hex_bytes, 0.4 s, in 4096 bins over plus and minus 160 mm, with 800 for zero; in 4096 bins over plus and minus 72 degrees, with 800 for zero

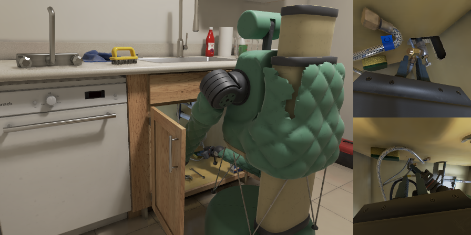R 188 813 1827, -59 38 72, -67 27 -69, 20. L 55 850 1983, 33 59 74, -62 -46 64, 21. Base. Camera 906, 0 28 96, 100 -1 0

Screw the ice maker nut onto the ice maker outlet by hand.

800800800800800800D167F47F77F859D87B76DEF0800800800
